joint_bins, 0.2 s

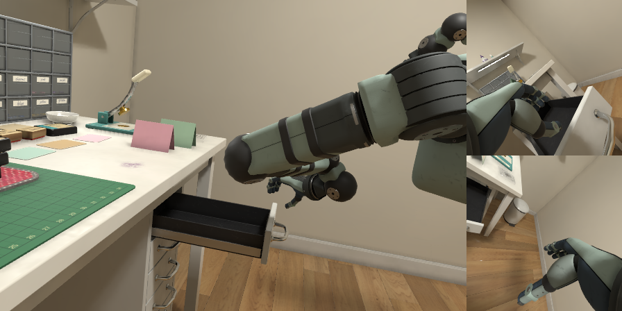R joints 165 55 45 125 68 -10 -27, 439 -271 928, 0 0 -100, 100 0 0, 81, tips 13 -10 103, 18 89 104, 3 90 105, -11 90 102. L joints 59 26 90 118 64 103 -17, 474 55 666, 57 -5 -82, -82 -17 -55, 42, tips 13 -12 104, 18 -67 105, 3 -67 105, -11 -67 102. Torso joints 531. Camera -184 706 954, 79 -57 -21, -56 -82 12

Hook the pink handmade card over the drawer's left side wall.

128 128 128 128 128 128 128 255 128 128 128 128 128 128 128 128 128 128 128 128 155 153 138 146 139 81 108 133 128 128 128 128 128 128 128 128 128 128 128 128 128
